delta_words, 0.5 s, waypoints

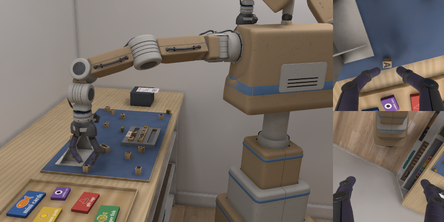R 367 278 1664, 0 100 0, -95 0 -30, 126, tips 0 -74 146, 0 74 147. L -259 574 1058, 0 100 -1, 94 -1 -35, 31, tips 0 24 146, 0 -24 146. Base. Camera 629, 1 35 94, 100 -2 0

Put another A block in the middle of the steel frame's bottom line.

R right 0 tipaway 0 L down 19 away 6 ccw 1 close 11t500493500i500506500 B500500500
